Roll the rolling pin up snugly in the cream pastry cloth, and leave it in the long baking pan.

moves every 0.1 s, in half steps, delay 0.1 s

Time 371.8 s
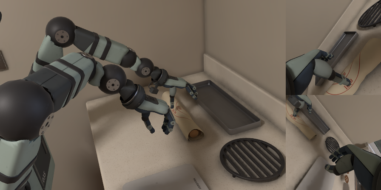C528 R498605401500600500598500519020t513523604i518555605m503555605r490556602e449543336 L521628472517599503403517483081t518508604i518414605m503410605r489408602e432545452

L490538501t497494501m500501500
L489546502500498500500t499488503i500503501m500503501r500503500
L492544502t499500500i500497499m500502500
L492540502
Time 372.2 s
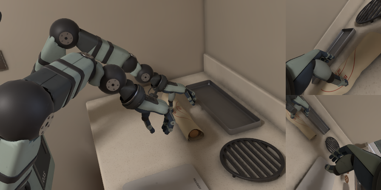C528 R498605401500600500598500519020t513523604i518555605m503555605r490556602e449543336 L520635472517599503403517483074t513503605i518419607m504413605r489415602e435547453

L492534502
L493518500
Lt500501500
hold
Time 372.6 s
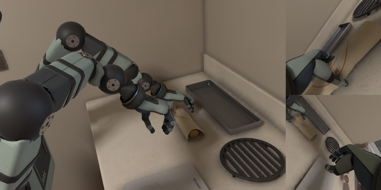C528 R498605401500600500598500519020t513523604i518555605m503555605r490556602e449543336 L519642473517599503403517482076t512505604i517419607m504415605r490415602e438550454

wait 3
Lt500497500i500497499m500503500r500503500
Lt500493500i500501499m500507500r500506500
Lt500491500i500504499m500510500r500509500
Lt500490500i500505499m500511500r500510500
